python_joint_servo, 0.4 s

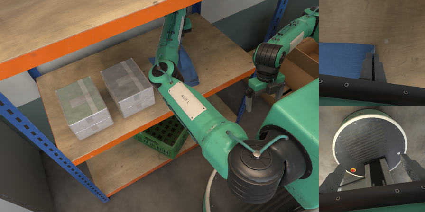R joints 75 28 -80 137 97 -98 122, 283 -69 688, -25 -1 -97, -20 -98 6, 110. L joints 79 1 -70 45 69 -86 23, 786 -14 668, 13 -13 -98, -31 -95 9, 2. Torso joints 351. Camera 5 480 1412, 54 -23 -81, -49 -87 -7
right.servo_j([1.310, 0.483, -1.400, 2.392, 1.691, -1.703, 2.128])
right.gripper.move(0.110)
left.servo_j([1.384, 0.023, -1.216, 0.787, 1.206, -1.493, 0.397])
left.gripper.move(0.002)
torso.move(0.351)

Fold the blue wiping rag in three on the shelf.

left.servo_j([1.307, 0.167, -1.096, 0.897, 1.259, -1.412, 0.520])
left.gripper.move(0.000)
